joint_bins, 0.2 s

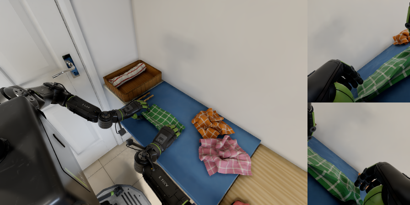R joints 43 26 -91 112 -33 -76 90, 463 3 30, 60 11 -79, 78 14 61, 33, tips 15 23 124, 21 70 125, 4 70 126, -13 70 122, -28 72 109. L joints 28 56 -74 122 -38 -60 96, 461 187 31, 61 -5 -79, -79 7 -61, 33, tips 15 -23 124, 21 -70 126, 4 -71 125, -13 -71 122, -28 -73 109. Torso joints 411. Base. Camera 162 -265 669, 44 54 -72, 75 -66 -4

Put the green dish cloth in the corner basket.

128 129 128 129 128 127 128 87 128 128 128 128 128 128 128 128 128 128 128 128 128 128 128 127 129 128 129 127 128 128 87 128 128 128 128 128 128 128 128 128 128 128 128 128 128 128 128 128 128 128
